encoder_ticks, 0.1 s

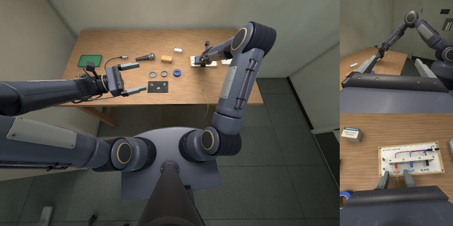R joints 7 52 -10 83 135 -9 33, 661 -313 842, 56 -7 -83, -12 -99 0, 40. L joints -2 8 -18 131 74 76 37, 351 78 1129, 21 -98 -7, -98 -21 -2, 110. Torso joints 522. Camera 29 -7 1510, 36 -4 -93, -12 -99 0
2122,2640,1939,2993,3579,1941,2427,40,2028,2141,1847,3539,2888,2912,2470,110,522

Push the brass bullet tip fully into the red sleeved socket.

2119,2607,1949,3013,3585,1924,2415,40,2029,2141,1847,3539,2888,2912,2469,110,523
